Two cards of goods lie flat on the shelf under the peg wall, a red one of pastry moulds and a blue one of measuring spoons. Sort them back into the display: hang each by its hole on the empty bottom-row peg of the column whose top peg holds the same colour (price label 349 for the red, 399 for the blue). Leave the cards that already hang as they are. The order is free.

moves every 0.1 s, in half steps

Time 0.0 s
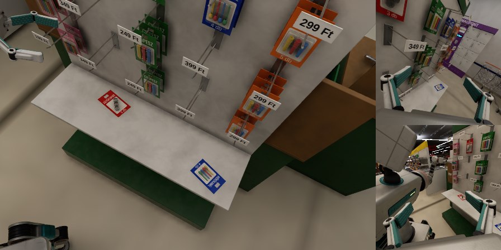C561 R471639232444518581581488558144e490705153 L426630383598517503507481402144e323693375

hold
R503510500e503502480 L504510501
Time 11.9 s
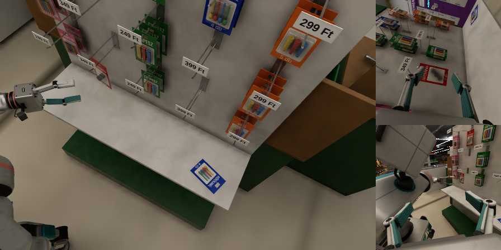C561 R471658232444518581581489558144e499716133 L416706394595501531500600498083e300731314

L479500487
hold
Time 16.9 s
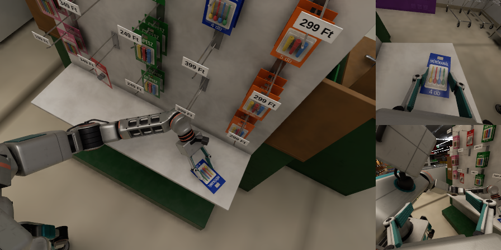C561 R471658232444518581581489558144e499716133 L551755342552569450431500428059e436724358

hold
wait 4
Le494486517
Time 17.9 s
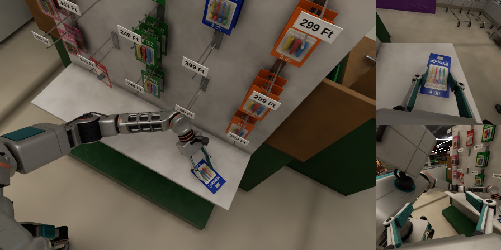C561 R471658232444518581581489558144e499716133 L552755342552569450431500428059e434719364

Le492454535
Le494454531
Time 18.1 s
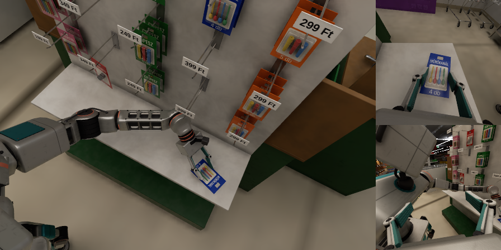C561 R471658232444518581581489558144e499716133 L552755342552569450431500428059e434716367

Le494452528
Le497452525
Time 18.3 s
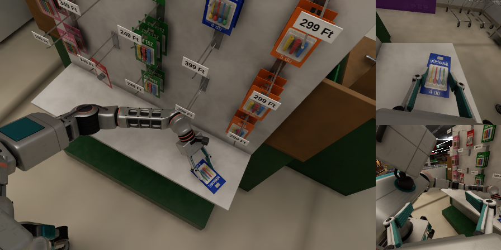C561 R471658232444518581581489558144e499716133 L552755342552569450431500428059e433712369

L500500500e498450521
Le501450518
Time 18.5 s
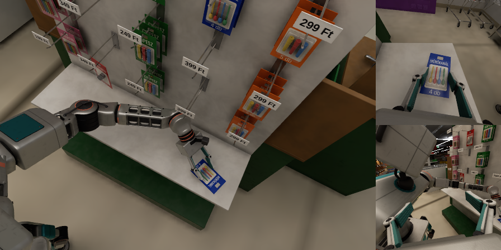C561 R471658232444518581581489558144e499716133 L552755342552569450431500428059e433708371

Le501450516
Le501450513
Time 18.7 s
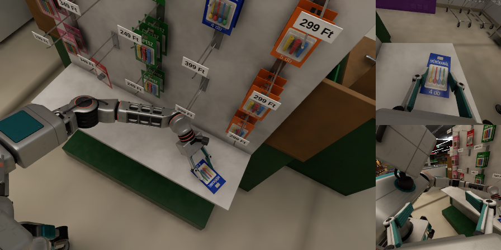C561 R471658232444518581581489558144e499716133 L552755342552569450431500428059e433703372

Le504450510
Le504448507
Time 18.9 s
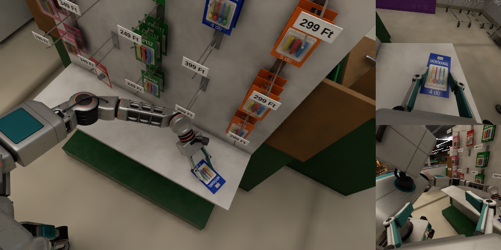C561 R471658232444518581581489558144e499716133 L552755341552569450431500428059e434699373

Le507448504
Le507450502
